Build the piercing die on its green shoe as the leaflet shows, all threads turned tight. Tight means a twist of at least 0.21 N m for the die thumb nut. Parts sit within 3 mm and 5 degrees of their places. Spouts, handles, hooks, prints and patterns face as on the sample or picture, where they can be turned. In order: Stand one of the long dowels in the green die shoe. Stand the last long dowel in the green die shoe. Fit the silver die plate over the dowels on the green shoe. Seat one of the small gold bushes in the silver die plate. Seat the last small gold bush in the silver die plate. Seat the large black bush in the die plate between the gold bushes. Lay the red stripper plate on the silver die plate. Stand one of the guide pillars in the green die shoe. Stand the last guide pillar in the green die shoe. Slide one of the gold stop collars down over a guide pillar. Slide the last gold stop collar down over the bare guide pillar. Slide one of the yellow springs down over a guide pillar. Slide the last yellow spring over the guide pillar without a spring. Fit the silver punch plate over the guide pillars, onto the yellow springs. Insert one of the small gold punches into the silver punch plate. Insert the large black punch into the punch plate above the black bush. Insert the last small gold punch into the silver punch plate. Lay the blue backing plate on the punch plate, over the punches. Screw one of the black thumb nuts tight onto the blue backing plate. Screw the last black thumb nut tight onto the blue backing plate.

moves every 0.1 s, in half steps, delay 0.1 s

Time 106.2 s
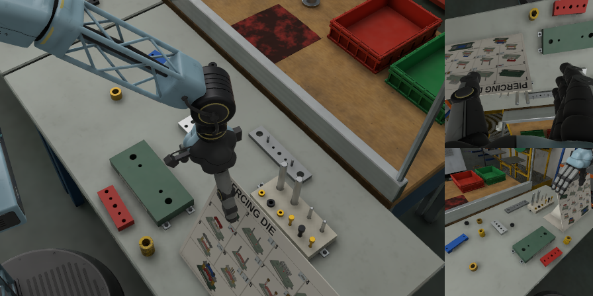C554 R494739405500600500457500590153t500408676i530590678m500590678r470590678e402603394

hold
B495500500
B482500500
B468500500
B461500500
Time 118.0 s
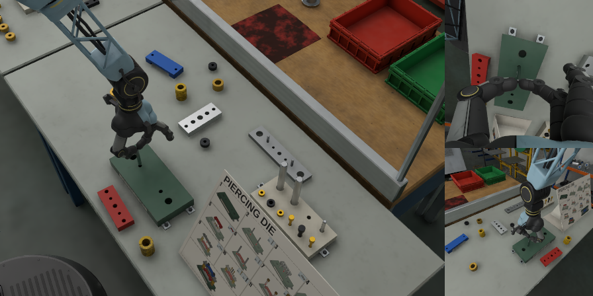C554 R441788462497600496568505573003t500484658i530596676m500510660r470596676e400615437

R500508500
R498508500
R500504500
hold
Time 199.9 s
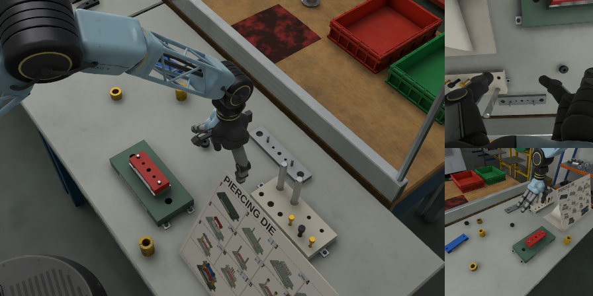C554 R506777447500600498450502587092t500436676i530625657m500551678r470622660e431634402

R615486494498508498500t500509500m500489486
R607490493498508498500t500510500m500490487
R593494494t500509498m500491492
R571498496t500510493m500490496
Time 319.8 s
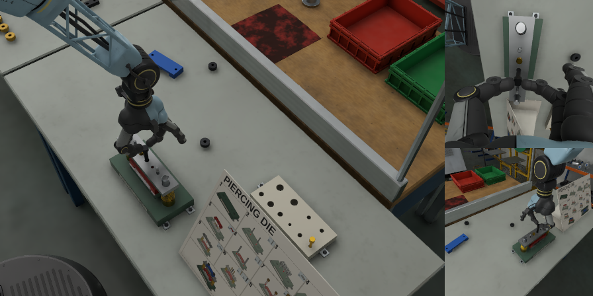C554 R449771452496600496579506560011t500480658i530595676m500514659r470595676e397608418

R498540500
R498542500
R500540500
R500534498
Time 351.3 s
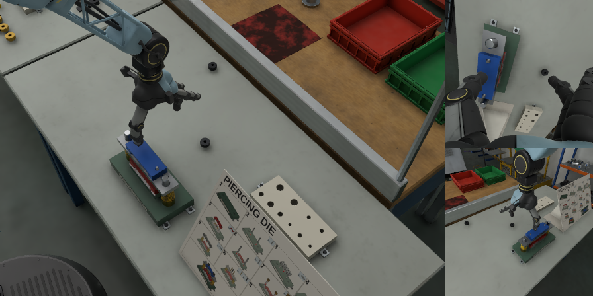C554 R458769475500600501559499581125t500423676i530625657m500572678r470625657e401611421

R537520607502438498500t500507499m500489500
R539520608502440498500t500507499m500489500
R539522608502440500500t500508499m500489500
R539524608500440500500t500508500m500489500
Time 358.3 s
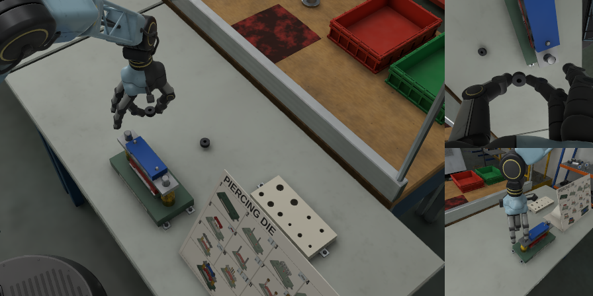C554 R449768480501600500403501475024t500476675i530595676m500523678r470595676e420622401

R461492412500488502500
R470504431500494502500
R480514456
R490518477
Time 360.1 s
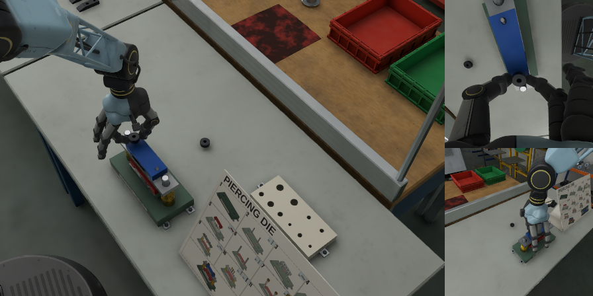C554 R441772462501600499406500467024t500476675i530595676m500523678r470595676e412616391

R498504500
R500502498
hold
hold
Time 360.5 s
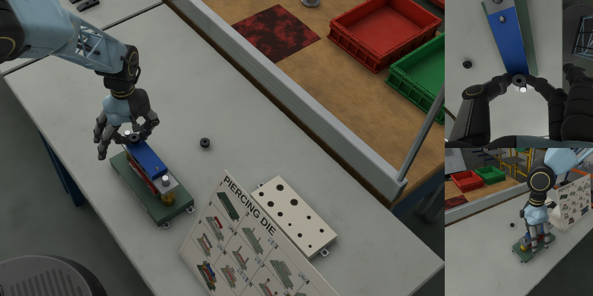C554 R441773462501600499406500467024t500476676i530595676m500523678r470595676e412617392

hold
R500500500500528500500
R500500500500560500500
R498498500500588500500t500510496m500484494
R498500500500600498500
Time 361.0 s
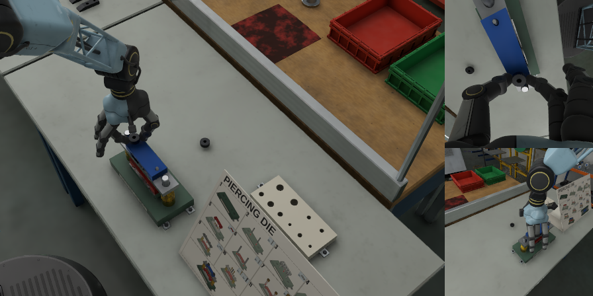C554 R441773462500600499401500485024t500476676i530595676m500523678r470595676e411615394

R498500500500608498500
R498498500500610500500
R498498500500612500500e475486538
R498498500500612500500t500512496m500484494
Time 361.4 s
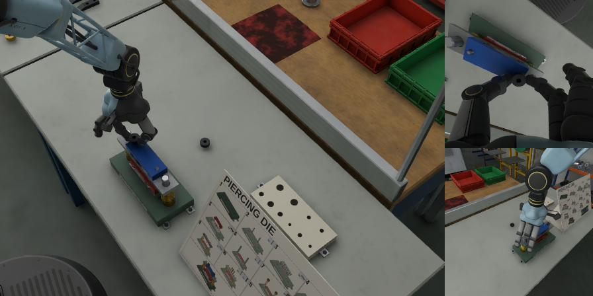C554 R440773462500600498416501554024t500475675i530595676m500522677r470595676e405611403

R498498500500612500500
R498498500500612500500
R498498500500612500500
R498500500500612500500
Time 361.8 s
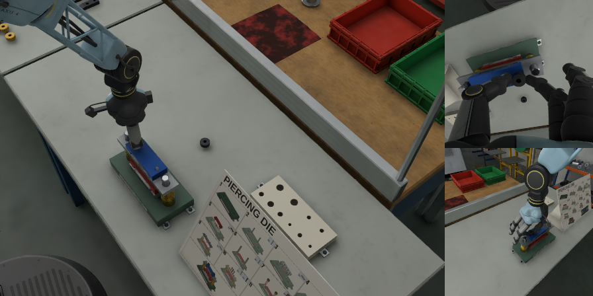C554 R440773462499600499478501598024t500475675i530595676m500522677r470595676e400609411

R498500500500612500500
R498500502500612500500
R498500502500612502500
R498500502500612502500
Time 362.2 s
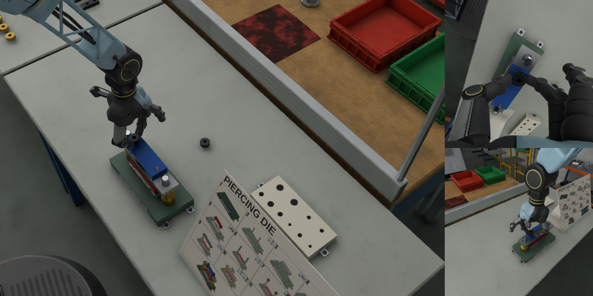C554 R441773462499600500553501584024t500476675i530595676m500522677r470595676e395607418

R500500502500612500500
R498500502498612500500
R500500502500614500500
R500502502500608500500t500507498m500490497
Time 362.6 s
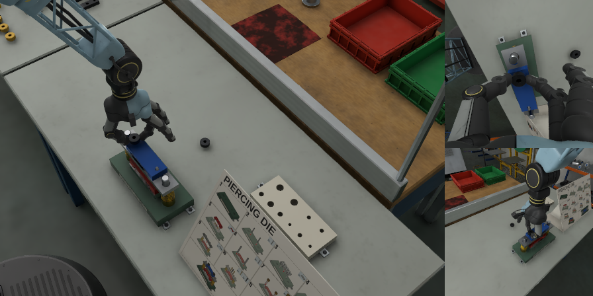C554 R441773462499600501597501522024t500476675i530595676m500522677r470595676e391607425

R500500502500594500500t500501500m500498500
R500500502498568500500t500499500m500501500
R502498500498536500500t500499500
R502496498498500498500t500499500
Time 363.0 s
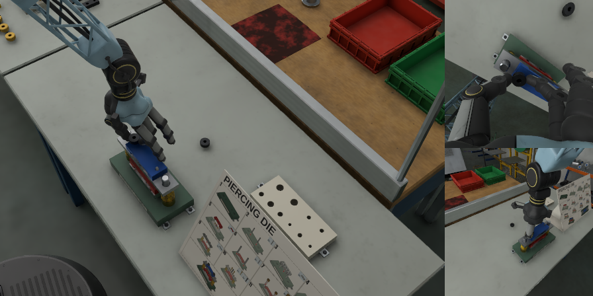C554 R441773462499600501591501458026t500475676i530595676m500524678r470595676e387606431

R502496498498464498500t500499500m500500499
R500496500500432500500t500498500m500501500
R500498500500408502500t500499499e521500464
R500500500500394500500m500501500
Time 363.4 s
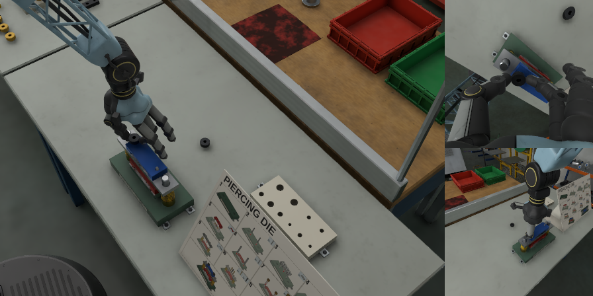C554 R441772462500600500597500475029t500473676i530595676m500525677r470595676e387606430

R500500500500388500500
R498498502500388500500
R500498500500388500500
R500500500502388500500
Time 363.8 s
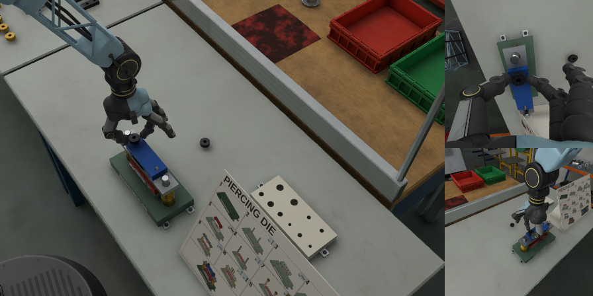C554 R441772462500600500587500548030t500472675i530595676m500525677r470595676e392606423

R500500500500388502500
R500500500500388502500
R498500500500388500500
R498500500500388500500
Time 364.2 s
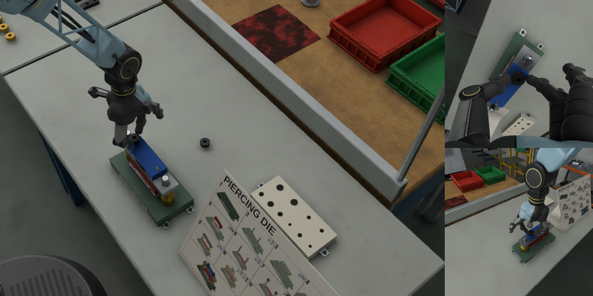C554 R441772462499600499528501596031t500472675i530595676m500525677r470595676e396607416

R498500500500388500500
R500500500500388500500i500504498r500504498
R500500500500388500500e532514451
R500500500500388500500
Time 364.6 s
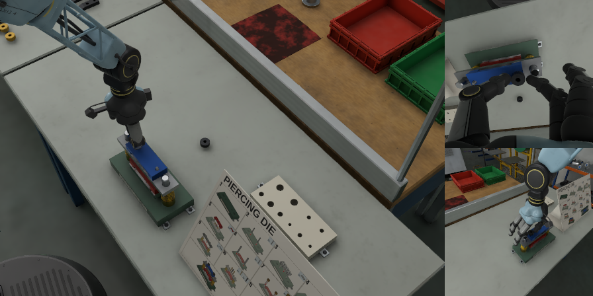C554 R440772462500600499452501588031t500471675i530595676m500525677r470596676e401609408

R500500498500388502500
R500502498500390502500
R498500498500392500500t500499501i500509496m500501501r500507496
R500502500502402500500t500502501i500526483m500498501r500526482
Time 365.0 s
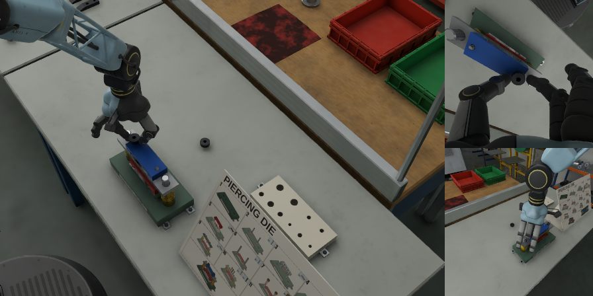C554 R440772462499600499404500528031t500471675i530598674m500525677r470599675e408613398

R500502500500414500500t500504501m500496501
R502502500500440500500t500505500i500516488m500496500
R500502500500472500500t500503499i500505496m500496499r500505496
R498500500t500506498i500496503m500490496r500497503
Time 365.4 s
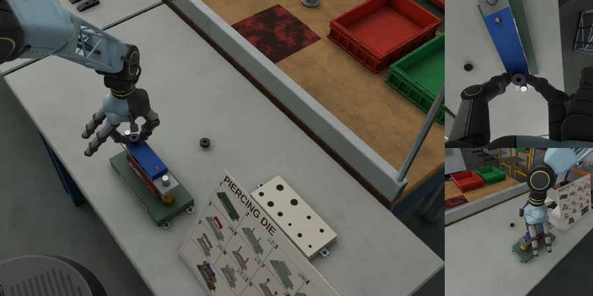C554 R440773462500600499405500469027t500473676i530623658m500524679r470623658e413617391

Rt500510496i500493506m500483493r500492506
Rt500511496i500493506m500483494r500492506
R500500500500506500500t500512496i500492506m500483494r500492506
R500500500500532500500i500492506r500492505
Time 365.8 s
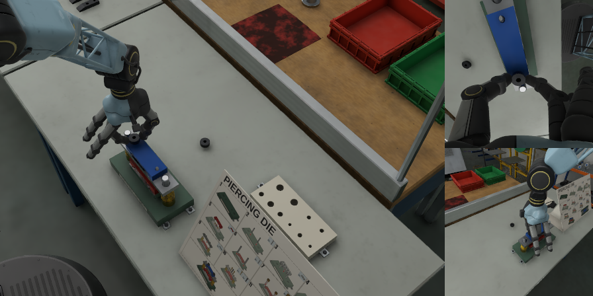C554 R440773462500600499406500467025t500474676i530619662m500522677r470617663e413617390

R498500500500560500500i500492506r500492505
R498500500500586500500i500492505r500492505
R498500502500600500500i500494504r500492505
R500500502500608500500i500497502r500492504
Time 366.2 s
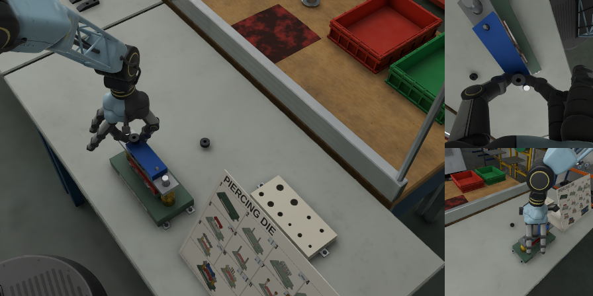C554 R440773462500600499400500502024t500474676i530609669m500521677r470608669e410614395

R500500502500612500500i500496502r500492504
R500500502500612500500i500498501r500493504
R500500502500612500500
R500500500500612500500i500497501r500496502
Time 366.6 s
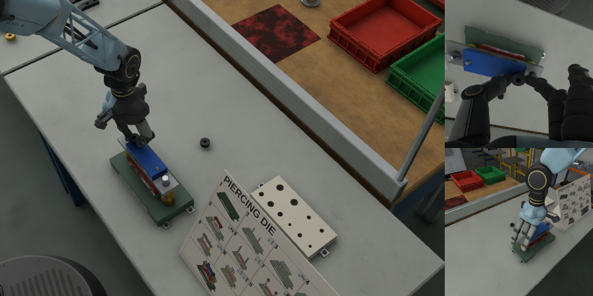C554 R440773462500600499430500571024t500474676i530603673m500521677r470599674e404610405

R500500500500612500500
R500500500500612500500
R500500502500612500500i500496502
R500500500500612500500i500495502
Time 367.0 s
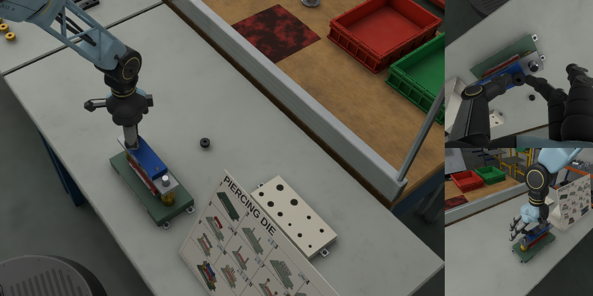C554 R441773462500600500500500600024t500474676i530600674m500522677r470595676e398608413

R500500500500612500500
R500500500500612500500
R500500500500614500500e481498531
R500500500500614500500
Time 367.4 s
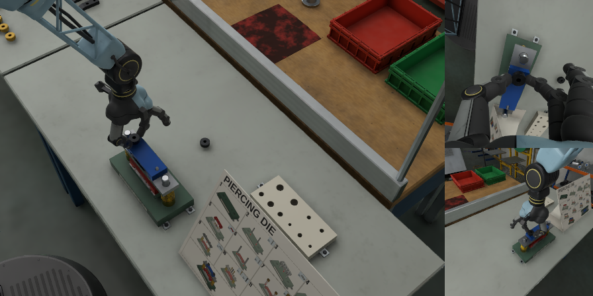C554 R441773462500600500570500571024t500475676i530595676m500522677r470594676e393607421

R500502500500612500500
R500502500500612500500
R500502500500606500500t500506498m500491497
R500502500500592500500t500501500m500499500
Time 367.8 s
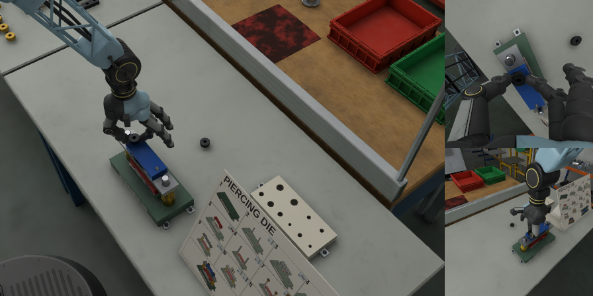C554 R441773462500600501600500500024t500475675i530595676m500522677r470594676e390606427

R500500500498566500500t500499500m500501500
Rt500499500
R500498500500494500500t500499500
R500498500500460500500t500499500m500501500
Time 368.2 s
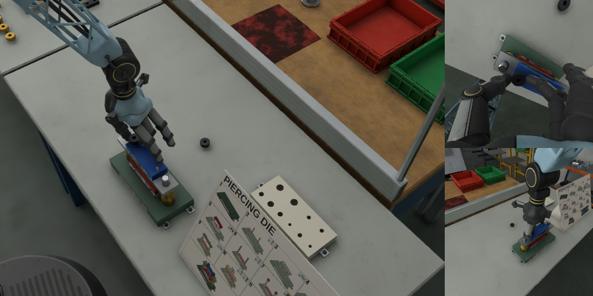C554 R441773462500600500589500454027t500473676i530595676m500524678r470594676e387606432

R500498500500432500500t500498500
R500500500500408500500t500498500m500501500
R500498500500392500500
R500498500500386500500i500508496m500501500r500509496
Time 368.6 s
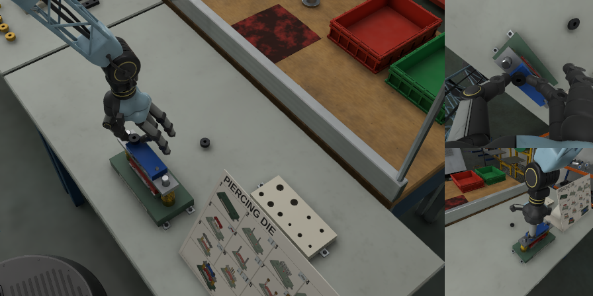C554 R441773462500600500600500493030t500471676i530595676m500525678r470594676e389606428

R500498500500388500500i500519490m500502500r500519490
R500500500500388500500i500520488r500520489
R500500500500388502500i500516489r500516489
R500500500500388502500i500510491r500512491
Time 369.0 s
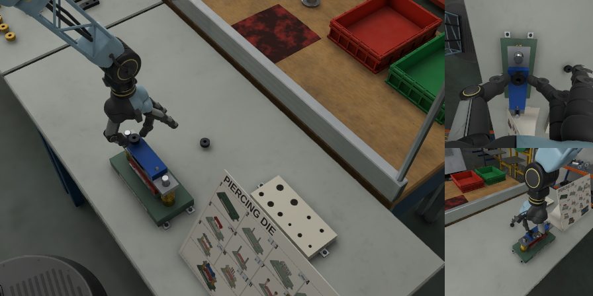C554 R441772462500600500575500566032t500471676i530613667m500526678r470611668e393606421

R500500500500388500500i500511490r500505496
R498500500502388500500r500507493
R498500500500388500500r500505496
R500500500500388500500i500508493r500504496e530512454
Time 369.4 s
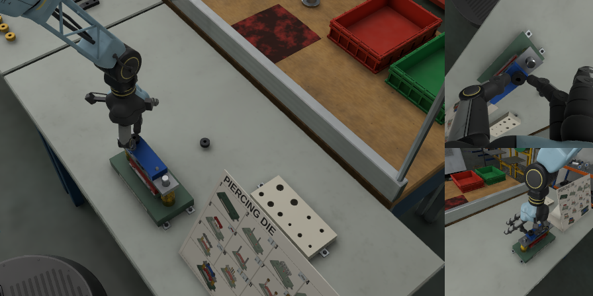C554 R440772462500600500506500600033t500471676i530618662m500527678r470621661e397608414

R500500500500388500500i500505496
R498500498500388502500i500505496
R498500498500388500500
R500500500500390500500
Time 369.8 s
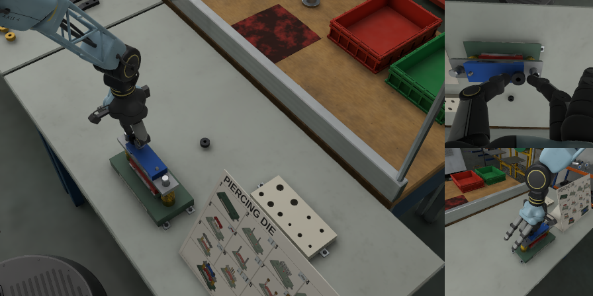C554 R440772462500600499434500575033t500471676i530624658m500527678r470624657e403610405

R500500500500392500500
R500500498500392500500t500501500
R500502498500402500500t500504500m500496500
R500502498500416500500t500505500m500495500
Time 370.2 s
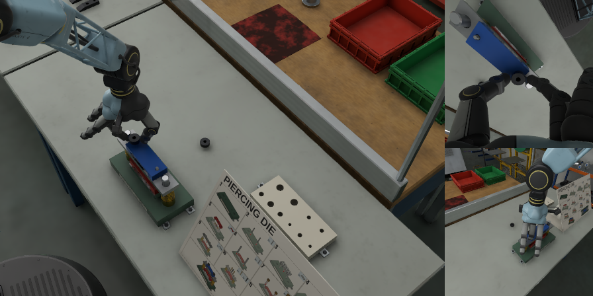C554 R440772462500600499400500508033t500471676i530623658m500527678r470625657e409614396

R500502500500444500500
Rt500502499i500501499m500497499r500499501
Rt500506498i500498502m500491497r500495505
Rt500510496i500494505m500484494r500493506
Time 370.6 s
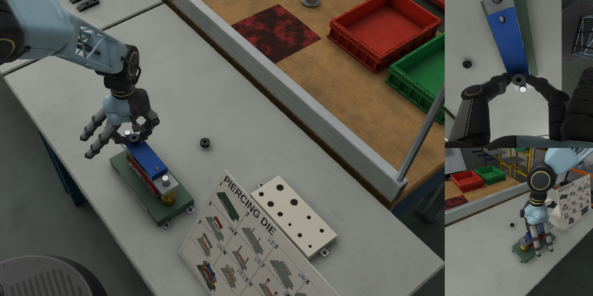C554 R440773462500600499406500467027t500473676i530623659m500524678r470624657e412617391

Ri500491507r500493506
R500500500500508500500t500512496i500491507m500484494r500492506
R498500500500534500500i500494504r500492506
R498500500500564500500i500497502r500492506
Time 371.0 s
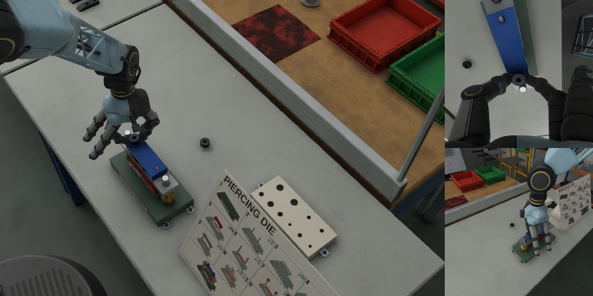C554 R440773462500600499405500469025t500474675i530612668m500522677r470617664e412617391

R498500502500588500500r500492505
R498500502500600500500r500492505
R500500502500608500500
R500500502500612500500r500493504
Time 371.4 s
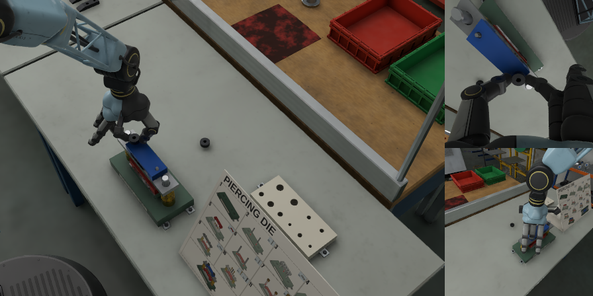C554 R440773462500600499402500522025t500474675i530606672m500522677r470607671e408613398

R500500502500614500500
R500500502500612500500
R500500502500612500500
R500500502500612500500i500502499r500498501
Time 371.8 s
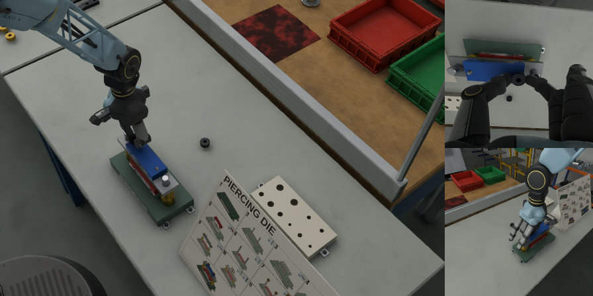C554 R440773462500600499446500584025t500474675i530606672m500522677r470600674e402610408

R500500502500612500500e479492532
R500500500500612500500
R502500500500612500500
R500500500500614500500
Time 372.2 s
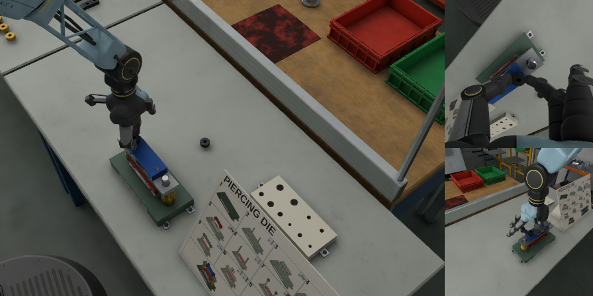C554 R441773462499600500521501598025t500474675i530607671m500522677r470599675e397608415

R500502500500614500500
R500502500500612500500
R500502500500612500500
R500502500500612500500
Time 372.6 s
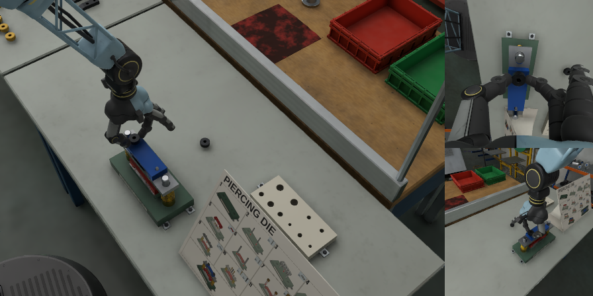C554 R441773462499600500584501554025t500474675i530608671m500522677r470599675e393607422

R500502500500612500500
R500502500498604500500t500506499m500492498
R500502500498590500500t500501500m500499500
R500502500500562500500t500499500m500501500
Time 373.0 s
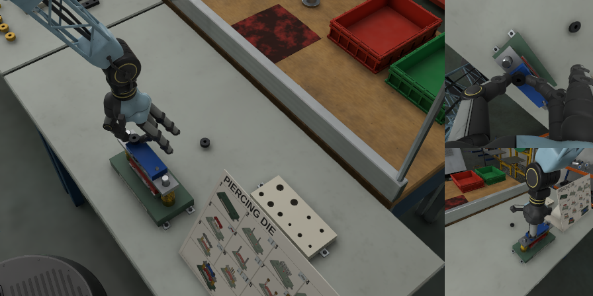C554 R441773462499600500598501480025t500474675i530608671m500522677r470599675e388606429

R500500500500530500500
R500498498500492500500t500499500
R500498500500456500500t500499500m500501500
R500498500500426500500
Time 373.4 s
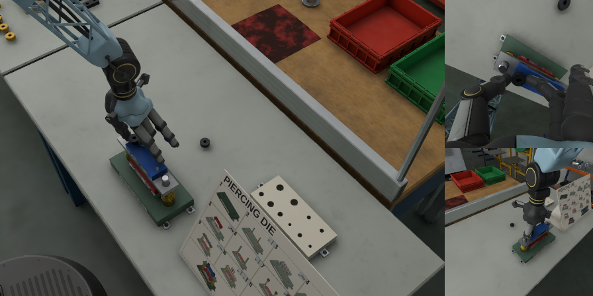C554 R441773462499600500590501456029t500473676i530608671m500524678r470599675e387606432

R502500500500404500500
R502500500500392500500i500505497r500507496
R500500500500388500500t500499500i500508494m500501500r500513492
R500498500500388500500
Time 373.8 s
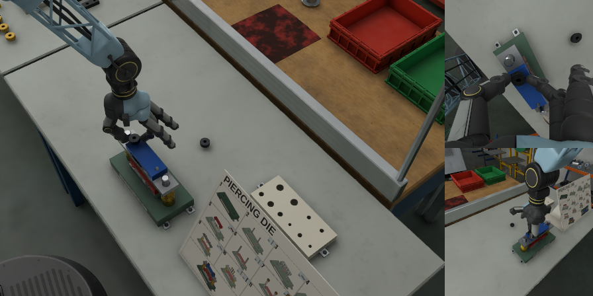C554 R441773462499600500599501516030t500472676i530609670m500525678r470600674e390606427

R498498500502388500500r500507496
R500498502502388500500i500505496r500505496
R498500500500388500500e528506458
R498500500500388500500i500505496r500507495
